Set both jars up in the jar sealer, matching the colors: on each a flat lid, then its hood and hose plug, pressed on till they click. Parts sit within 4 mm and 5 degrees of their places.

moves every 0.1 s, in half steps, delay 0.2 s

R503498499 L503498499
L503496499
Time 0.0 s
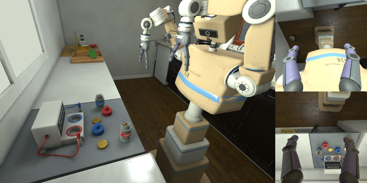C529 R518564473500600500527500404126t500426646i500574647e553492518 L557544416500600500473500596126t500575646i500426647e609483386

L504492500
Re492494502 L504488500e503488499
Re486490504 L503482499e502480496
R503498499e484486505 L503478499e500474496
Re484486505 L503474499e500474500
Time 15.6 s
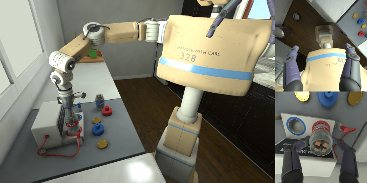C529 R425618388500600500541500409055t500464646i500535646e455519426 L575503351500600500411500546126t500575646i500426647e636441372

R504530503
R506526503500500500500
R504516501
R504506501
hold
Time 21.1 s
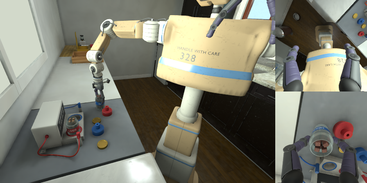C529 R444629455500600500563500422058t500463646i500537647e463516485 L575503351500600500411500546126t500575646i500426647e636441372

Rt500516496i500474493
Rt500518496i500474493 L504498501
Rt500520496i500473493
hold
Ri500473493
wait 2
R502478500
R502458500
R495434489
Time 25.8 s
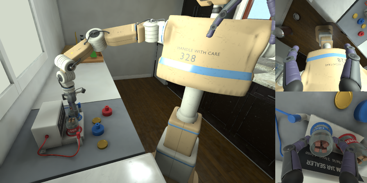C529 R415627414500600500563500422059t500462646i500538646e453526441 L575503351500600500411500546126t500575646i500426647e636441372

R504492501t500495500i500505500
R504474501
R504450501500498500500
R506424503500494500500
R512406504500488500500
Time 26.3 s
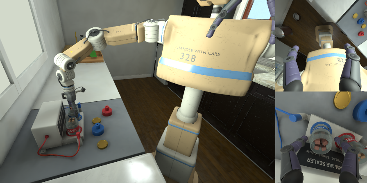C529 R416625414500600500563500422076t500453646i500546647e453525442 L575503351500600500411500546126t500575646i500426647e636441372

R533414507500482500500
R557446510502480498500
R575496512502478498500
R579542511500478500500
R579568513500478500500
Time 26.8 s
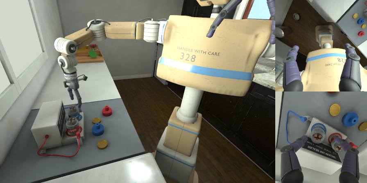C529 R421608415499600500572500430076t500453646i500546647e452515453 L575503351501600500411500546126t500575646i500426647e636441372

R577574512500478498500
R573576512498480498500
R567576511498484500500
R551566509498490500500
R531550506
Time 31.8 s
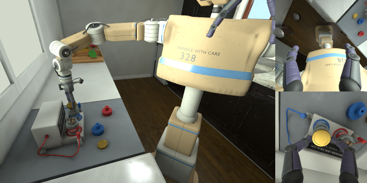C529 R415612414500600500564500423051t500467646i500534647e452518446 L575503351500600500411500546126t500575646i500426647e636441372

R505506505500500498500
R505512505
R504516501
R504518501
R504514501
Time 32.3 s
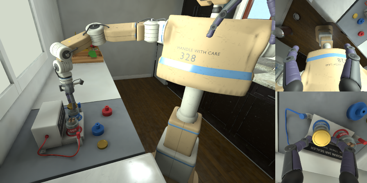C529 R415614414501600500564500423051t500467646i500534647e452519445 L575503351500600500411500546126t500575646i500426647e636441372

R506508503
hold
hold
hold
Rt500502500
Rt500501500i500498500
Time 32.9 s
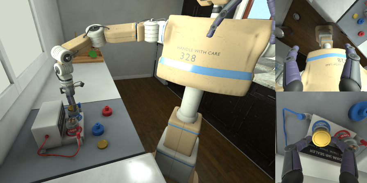C529 R415617414501600500564500423051t500467646i500534647e452521444 L575503351500600500411500546126t500575646i500426647e636441372

Rt500499500i500501500
Rt500497500i500504500
R504496501t500495500i500506500
Rt500493500i500507500
Ri500504500
hold
R504492501
R504472501
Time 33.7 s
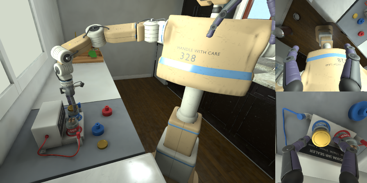C529 R415617414501600500564500423065t500460646i500541647e452521444 L575503351500600500411500546126t500575646i500426647e636441372

R510452497e497472510
R533444480
R558452459500498500500
R576482444
R585516437500496498500
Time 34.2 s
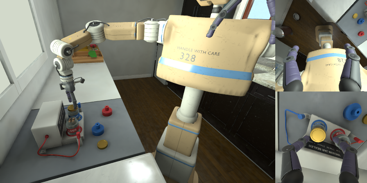C529 R419609411500600500564500423066t500459646i500541647e452517447 L575503351501600500411500546126t500575646i500426647e636441372

R590536433500496498500
R587538435500496498500
R590538433500496500500
R587536435500496500500e512522441
R589538435498496500500e515524433
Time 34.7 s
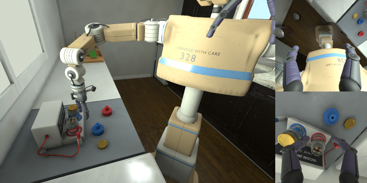C529 R440615395501600501567500425066t500459646i500541647e452519441 L574503351500600500411500546126t500575646i500426647e636441372

R585538437498496500500
R585548439500496500500
R574552445500496500500
R554554461
R531550480
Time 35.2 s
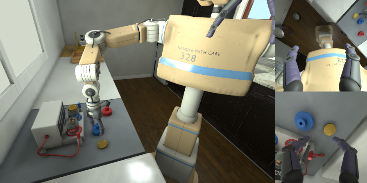C529 R461627378500600501569500428066t500459646i500541647e457526424 L575503351500600500411500546126t500575646i500426647e636441372

R513530494
hold
hold
hold
R502510502
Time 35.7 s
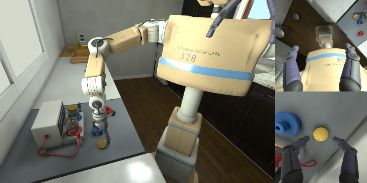C529 R466635374501600501570500428066t500459646i500541647e462533417 L574503351500600500411500546126t500575646i500426647e636441372

R502524502
R502532502
R502530500
R502524502498500502500
R502518502
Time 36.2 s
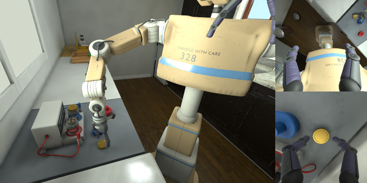C529 R466641374501600501570500428066t500459646i500541647e463536416 L575503351500600500411500546126t500575646i500426647e636441372

hold
R504500501
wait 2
Rt500512500i500488500
hold
Rt500508500i500492500
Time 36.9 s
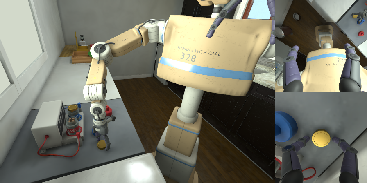C529 R466644374500600499570499428065t500459646i500540646e464539416 L575503351500600500411500546126t500575646i500426647e635441372

Ri500494499
hold
R502498502t500503499i500494499
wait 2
R502478502
R502456502
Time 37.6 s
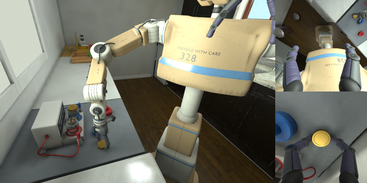C529 R466644374500600499570499428050t500467646i500533646e465539415 L575503351500600500411500546126t500575646i500426647e635441372

R494426503500502500500
R483406510e471442520
R461402517500504500500
R444410523502506500500
R426424528502506498500
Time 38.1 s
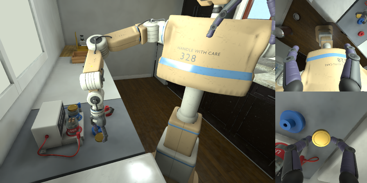C529 R463629375500600499569499428050t500467646i500533646e460531419 L575503351500600500411500546126t500575646i500426647e636441372

R415438531500506498500
R409446534500506500500
R408452536
R408460536502504502500
R409470534
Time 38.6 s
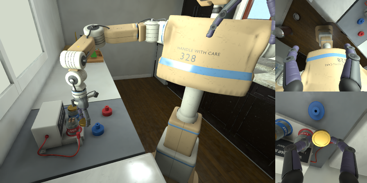C529 R442612382501600499565499424050t500467646i500533646e454520429 L574503351500600500411500546126t500575646i500426647e636441372

R434498525500504500500
R461520517
R487520506
hold
R504498501
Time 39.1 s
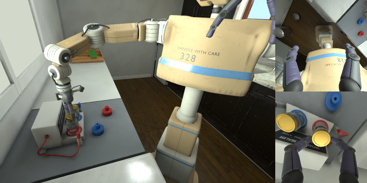C529 R425611388501600499563499422050t500467646i500533646e455519428 L574503351500600500411500546126t500575646i500426647e636441372

R504496503500500502500
hold
hold
R506502501
R506508499
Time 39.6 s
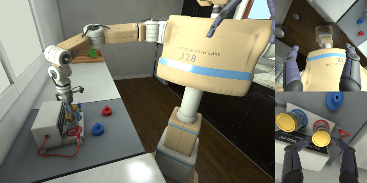C529 R424612389500600499563499422050t500467646i500533646e455520428 L575503351500600500411500546126t500575646i500426647e636441372

R506512501
R506516503502500502500
R504516503
R504514501
hold
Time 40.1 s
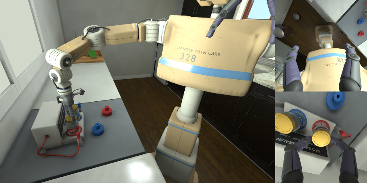C529 R425615388500600500563500423050t500467646i500533646e455521427 L575503351500600500411500546126t500575646i500426647e636441372

R504500503
hold
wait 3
R506498503
hold
hold
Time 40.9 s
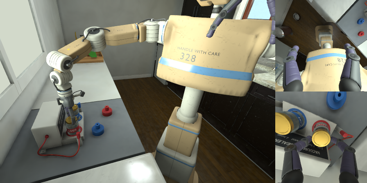C529 R424617388500600500563500423050t500467646i500533646e456523426 L575503351500600500411500546126t500575646i500426647e636441372

hold
Rt500502500i500498500
Rt500500501i500499500
Rt500498500i500502500
Rt500496500i500504500
Rt500493499i500507500
Rt500494500
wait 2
R506484503
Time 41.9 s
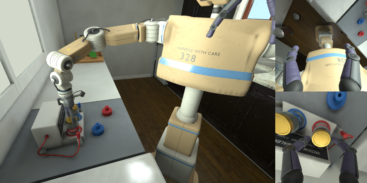C529 R425617388500600500563500423063t500460646i500539646e456523426 L575503351500600500411500546126t500575646i500426647e636441372

R506462503500498500500
R519452507500490500500
R543458512500478500500e487468537
R558478518500468500500
R564498521500464498500
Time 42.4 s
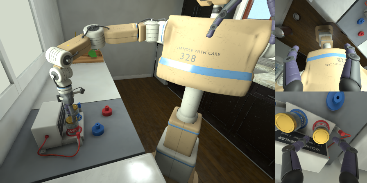C529 R426612389499600500565500424065t500459646i500540646e454519429 L574503351500600500411500546126t500575646i500426647e636441372

R560514518500462498500
R556520516500462498500
R554522517500464500500
R556522518500464500500
R556528518500462500500
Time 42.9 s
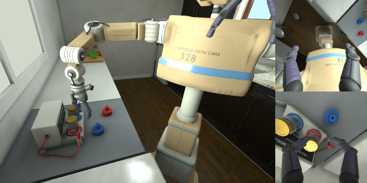C529 R440612393500600500585500448065t500459646i500540646e452517439 L575503351500600500411500545126t500575646i500426647e636441372

R556536518500462498500
R548544515500468498500
R535548511500480500500
R519538507500490500500
hold
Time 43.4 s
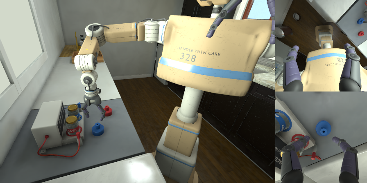C529 R453621397500600500597500477065t500459646i500540646e452521441 L575503351500600500411500546126t500575646i500426647e636441372

hold
hold
R504496501
hold
R502506500t500512500i500488500
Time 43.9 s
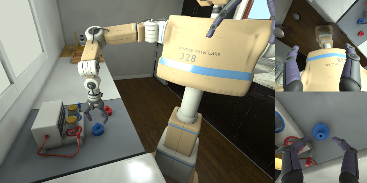C529 R455627398500600500598500482065t500459646i500540646e453523440 L575503351500600500411500546126t500575646i500426647e636441372

R500518500
R500528500t500512500i500488500
R502530498t500507499i500490499
R502528500t500502500i500497500
R504522501t500508498i500488497
R504514503t500500501i500501501
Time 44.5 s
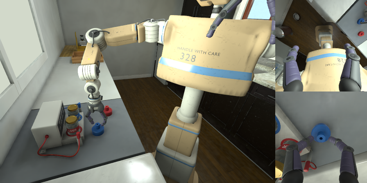C529 R455632397500600501598500482040t500472646i500528646e454526438 L575503351500600500411500546126t500575646i500426647e636441372

hold
Rt500496501
hold
R502496500
Rt500512500i500488500
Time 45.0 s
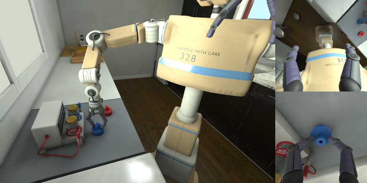C529 R455636397500600500598500482037t500473646i500526647e454529437 L575503351500600500411500546126t500575646i500426647e636441372

hold
Rt500512500i500487500
Rt500503499i500494498
Rt500513494i500479490
Rt500523488i500466480
Rt500528485i500462477
